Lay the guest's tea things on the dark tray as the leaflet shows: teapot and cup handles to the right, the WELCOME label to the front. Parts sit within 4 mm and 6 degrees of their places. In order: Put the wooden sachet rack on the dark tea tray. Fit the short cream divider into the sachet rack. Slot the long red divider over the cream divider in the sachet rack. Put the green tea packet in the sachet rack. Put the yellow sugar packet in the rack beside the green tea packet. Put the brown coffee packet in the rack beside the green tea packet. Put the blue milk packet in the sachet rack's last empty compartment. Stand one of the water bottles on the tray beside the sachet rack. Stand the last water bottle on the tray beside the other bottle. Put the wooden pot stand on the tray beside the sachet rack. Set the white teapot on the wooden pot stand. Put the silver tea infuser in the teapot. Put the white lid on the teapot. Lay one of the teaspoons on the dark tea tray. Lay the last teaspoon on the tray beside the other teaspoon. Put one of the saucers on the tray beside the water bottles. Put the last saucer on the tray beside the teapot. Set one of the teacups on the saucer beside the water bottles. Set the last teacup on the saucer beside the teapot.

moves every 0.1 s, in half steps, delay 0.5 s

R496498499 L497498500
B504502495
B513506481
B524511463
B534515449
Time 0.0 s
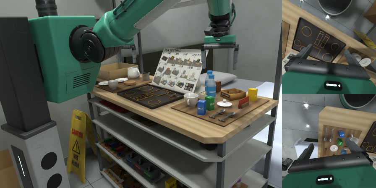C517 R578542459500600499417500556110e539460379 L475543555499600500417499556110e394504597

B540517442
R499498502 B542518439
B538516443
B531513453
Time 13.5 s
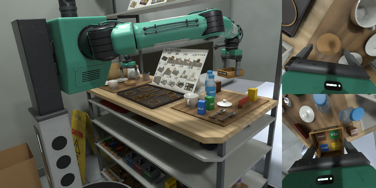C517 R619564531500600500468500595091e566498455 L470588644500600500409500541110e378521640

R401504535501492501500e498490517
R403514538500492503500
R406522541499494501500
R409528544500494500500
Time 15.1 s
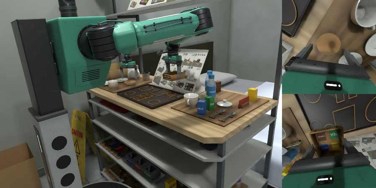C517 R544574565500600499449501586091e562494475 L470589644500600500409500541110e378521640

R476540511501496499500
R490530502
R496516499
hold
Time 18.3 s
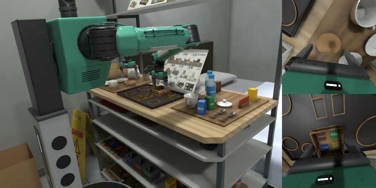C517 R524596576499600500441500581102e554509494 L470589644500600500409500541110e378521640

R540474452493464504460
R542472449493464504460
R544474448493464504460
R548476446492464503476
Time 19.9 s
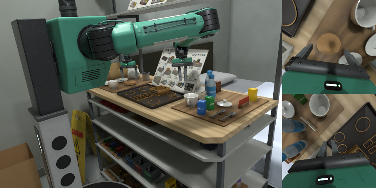C517 R558574540500598479400499496017e565496462 L470589644500600500409500541110e378521640

R534504464493464496500
R526518472493470496500
R515534484496476496500
R507544493
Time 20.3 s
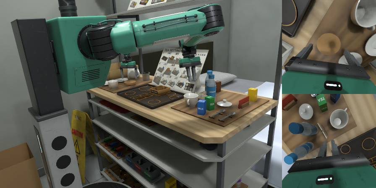C517 R569573530508596474405499469017e566493455 L470589644500600500409500541110e378521640

R503544497500496500500
R499528499
hold
hold
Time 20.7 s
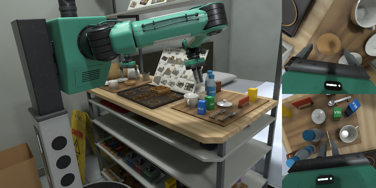C517 R576575522518594472416499445017e566493449 L470588644500600500409500541110e378521640

hold
hold
hold
R499500499
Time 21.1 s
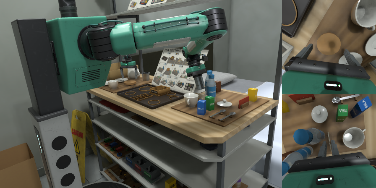C517 R577584521520594472420499440017e567498450 L470588644500600500409500541110e378521640

hold
hold
hold
R499522499e499504516
R499544499e500520517
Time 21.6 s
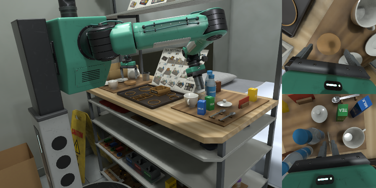C517 R577584521520594472420499440017e567498450 L470588644500600500409500541110e378521640

R499542499e500522514
R497530497501500499500e500518511
R497516497
hold
hold
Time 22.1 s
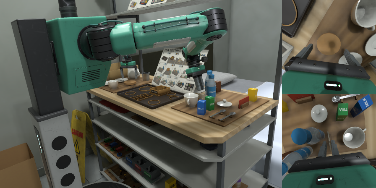C517 R577586521520594472420499440017e566498451 L470588644500600500409500541110e378521640

R500498497500500500483
hold
hold
hold
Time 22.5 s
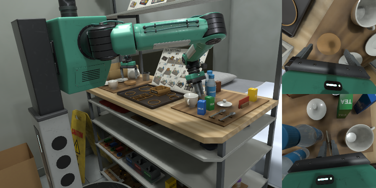C517 R577593522520594473420500440017e567501452 L470588644500600500409500541110e378521640

hold
hold
R499480499
R496460502
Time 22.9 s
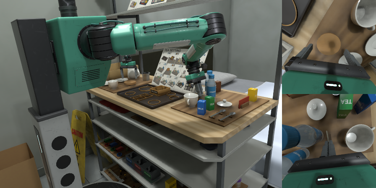C517 R577593521520594473420500440003e567501452 L470588644500600500409500541110e378521640

R485458513
R470464529
R453470547
R441472560e490490565
R432474566e486490575
R431476567500502500500e484496575
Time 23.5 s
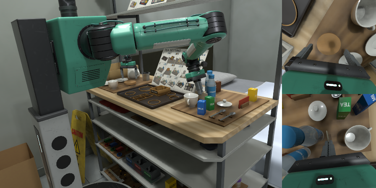C517 R577589522520594473420500440002e567500451 L470588644500600500409500541110e378521640

R431482567e479496577
R431486567
R431488567
R431492567501500501500
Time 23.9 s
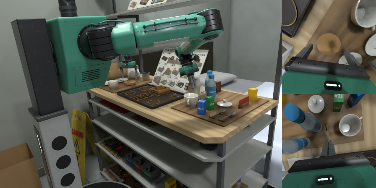C517 R568583531520594472420500440002e565497460 L470588644500600500409500541110e378521640

R430496568e464508582
R431500567e460506580
R432504566
R435506563
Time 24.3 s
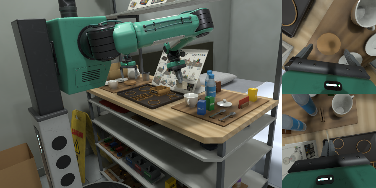C517 R553578547520594472419500441002e561495476 L470588644500600500409500541110e378521640

R445508552
R457512539
R475518520
R490522507
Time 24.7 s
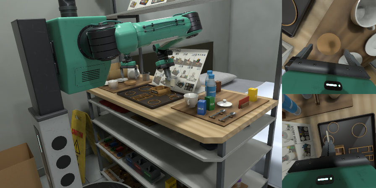C517 R537578562520594472419499441002e554497493 L470588644500600500409500541110e378521640

R497514500
R500504497
hold
hold
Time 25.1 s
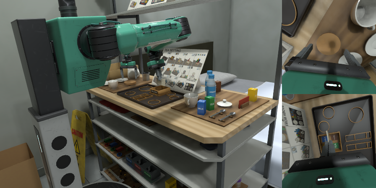C517 R525580575520594472419499441002e545501506 L470589644500600500409500541110e378521640

R503500497
R503504497
R503510497e493504510
R500518497
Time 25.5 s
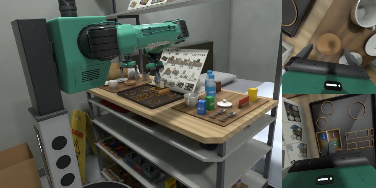C517 R524583576520594472419500441002e544503508 L470588644500600500409500541110e378521640

R500526497
R498534496
R500530497500500500500
R500520497
R499510499
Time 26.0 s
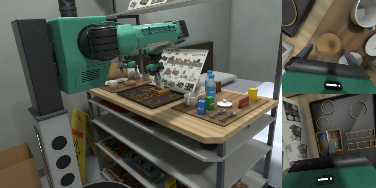C517 R525585576520594472419500441002e544503508 L470589644500600500409500541110e378521640

hold
hold
hold
R500500497500500500515
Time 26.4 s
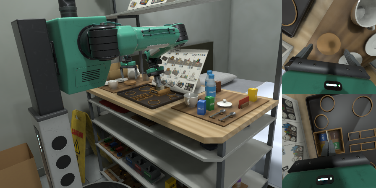C517 R525592576520594472419499441002e543507509 L470588644500600500409500541110e378521640

hold
hold
hold
R498488496
R498470496
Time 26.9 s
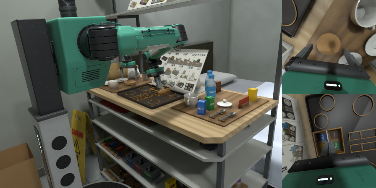C517 R524593576520594472419499441002e543508509 L470588644500600500409500541110e378521640

R507460484501504501500
R516464463503512503500e526476467 Le506502500
R524472437503520503512e540476447
R530478419506526503500
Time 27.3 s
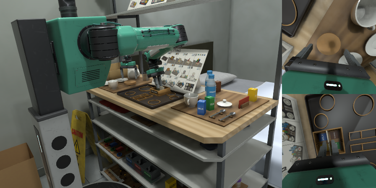C517 R524593576520594472419499441017e543509509 L470589644500600500409500541110e378521640

R536482407506530503500
R536484404506530503500
R537484406506530503500e543488403
R541486407506530503500e535484401
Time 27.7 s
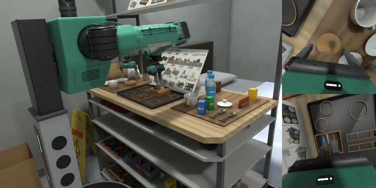C517 R526586573518594472417499444017e546504505 L470589644500600500409500541110e378521640

R547488410506532503500
R553488412506532503500
R556490415506532503500
R560492419507534501500
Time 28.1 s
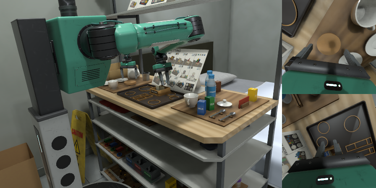C517 R533582554511596473407500463029e558501485 L470588644500600500409500541110e378521639

R566492425507534498500e505498408
R572494430507534498500e499496417
R578494438507534498500e496500422
R582496443507534498500e494508431
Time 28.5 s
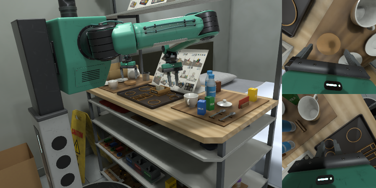C517 R543580534503597477401500486029e565498461 L470588644500600500409500541110e378521640

R588498448507534498500e493508444
R591502454507534498500e493508458
R592500461507534496500e495508470
R594502468505532494500e497506483
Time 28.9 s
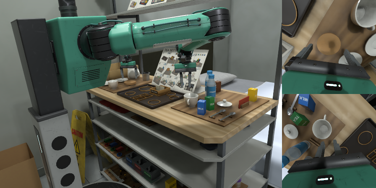C517 R558578518498598482401500512029e567498439 L470588644500600500409500541110e378521639

R597502473505532494500
R600502479505532494500
R600504482505530494500
R600508485505530494500
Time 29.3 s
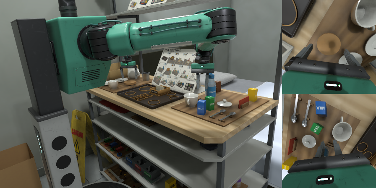C517 R577578507494599489407499538029e565499425 L470588644500600500409500541110e378521640

R594508487505528494500 L499498499
R587508489505526494500e508510541
R572512491503522494500
R548518493501514496500
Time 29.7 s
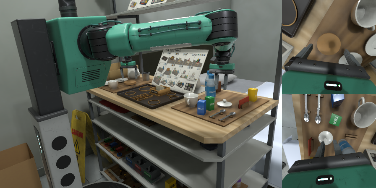C517 R599579501496600494420500560029e564501422 L470588644500600500409500541110e378521640

R524516495501508496500
R507506498
hold
hold
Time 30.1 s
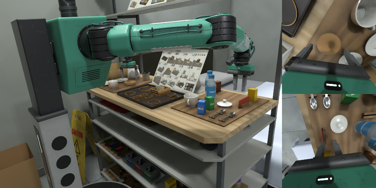C517 R621582498498600499435500576029e566504428 L470588644500600500409500541110e378521639

hold
hold
hold
hold
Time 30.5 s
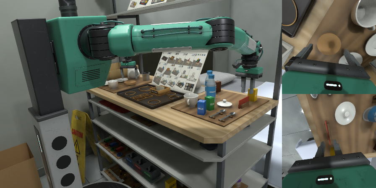C517 R628585497500600500440500580029e566506431 L471588644500600500409500541110e378521639

R497496500
hold
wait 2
R497522497501500501500
R497544497
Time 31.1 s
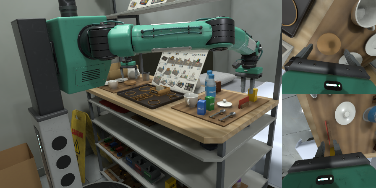C517 R628585497500600499440501580029e566506431 L470588644500600500409500541110e378521639

R497546497
R499532499
R499516499
hold
hold
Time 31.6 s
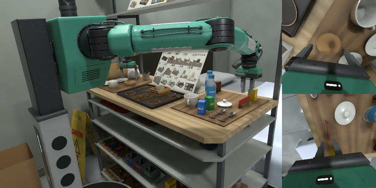C517 R628586497500600500440500580029e566507431 L470588644500600500409500541110e378521639

R497498500500500500471
hold
hold
hold
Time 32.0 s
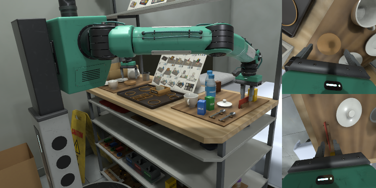C517 R628594497499600500440500580029e566511433 L471588644500600500409500541110e378521639

hold
hold
R497478497
R496458499e501476501
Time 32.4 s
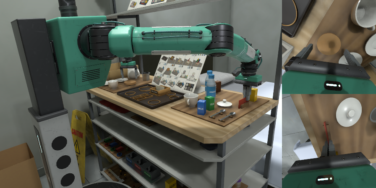C517 R628594497499600500440500580002e566511433 L470588644500600500409500541110e378521639

R480446503e500468492
R462442508
R437444509
R415446514
R404454514
R400460515
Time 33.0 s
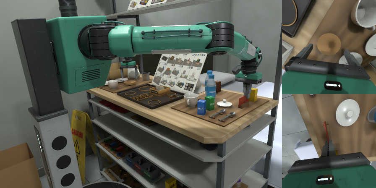C517 R628590497500600500440500580002e566508432 L471588644500600500409500541110e378521639

R396466520e495482485
R396470525e497480494
R398474530
R398478535
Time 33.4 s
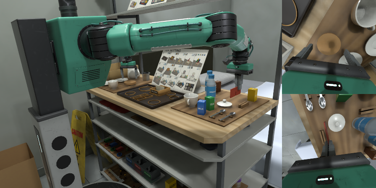C517 R615578500500600500440500580002e565501423 L470588644500600500409500541110e378521640

R399482542
R404486549e510490545
R407490558e511488558
R411494565e512490569
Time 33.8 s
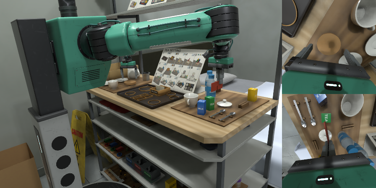C517 R593571504500600500440500580002e563497417 L470588644500600500409500541110e378521640

R417498570e509490583
R423500576
R430504583
R437506587
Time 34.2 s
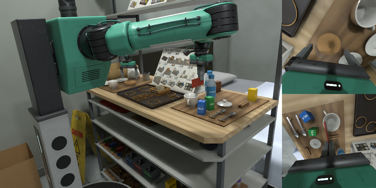C517 R571567513500600500440500580002e564495422 L470588644500600500409500541110e378521639

R443510589e493504609
R449512592e487504606
R456516593e482514607
R460520594e476518604
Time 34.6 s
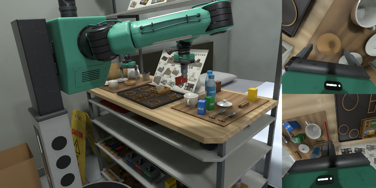C517 R553567529500600500440500580002e566493439 L470589644500600500409500541110e378521640

R463520594e470518601
R466524591
R471524577
R476524560
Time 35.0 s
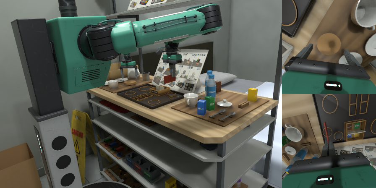C517 R541569549499600499440500580002e565493462 L470588644500600500409500541110e378521639

R487526534
R493526513
R499516501
R501504499500502500500
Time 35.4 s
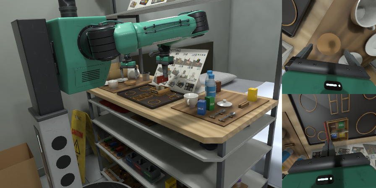C517 R532574570499600499440500580002e558497484 L470588644500600500409500541110e378521640

hold
hold
hold
hold
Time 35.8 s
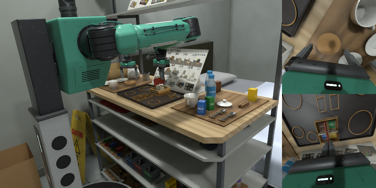C517 R529580580499600499440500580002e554502493 L470588644500600500409500541110e378521640

R500498494
R501498493
hold
hold
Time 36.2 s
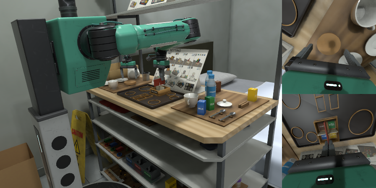C517 R529581580499600499441500581002e554503493 L470588644500600500409500541110e378521640

hold
R500504497
R500508497
R499512499
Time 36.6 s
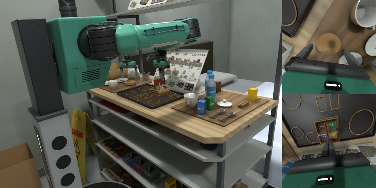C517 R529581579499600499441500581002e554503493 L470588644500600500409500541110e378521640

R499514499503498500500e497506506
R498522496
R498530496
R500534497
R500532497
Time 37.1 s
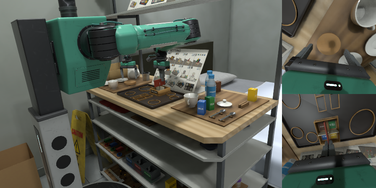C517 R529582580499600499441500581002e554503493 L470588644500600500409500541110e378521640

R500526497
R500518497
R500508497
hold
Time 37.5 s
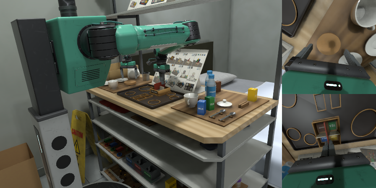C517 R529588580499600500440499580002e554506493 L470588644500600500409500541110e378521639

hold
R500500497500500500515
hold
hold
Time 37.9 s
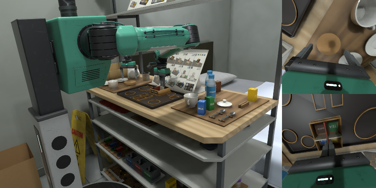C517 R529594580499600500440499580002e554509494 L470588644500600500409500541110e378521640

hold
R498486496
R500464497e500478500 Le506504500
R508452486500496500500
R517456464500486500500
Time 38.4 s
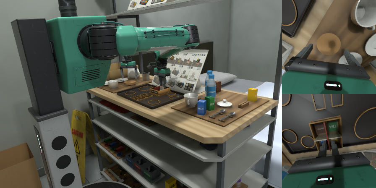C517 R529594580499600500440499580017e554510494 L470588644500600500409500541110e378521640

R531466441500476500540
R542470427500468500540
R546476420500464500533e529480426
R544478418499464501500
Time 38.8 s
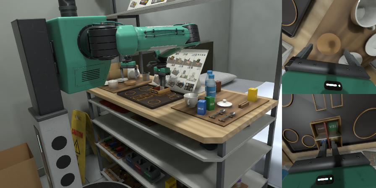C517 R529591579499600500440499580017e554507494 L470588644500600500409500541110e378521639

R544480418497464500500
R546482420499464499500
R546486420500464500500
R544486418500464500500e511490419
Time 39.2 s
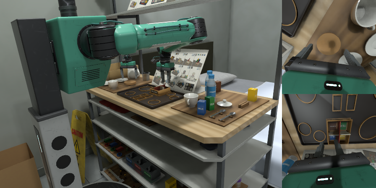C517 R535583569499600501428499569047e560502481 L470588644500600500409500541110e378521639

R546488417499464499500e506488421
R544490418497464500500e503496421
R544492418499464501500e499500425
R546494420500464500500
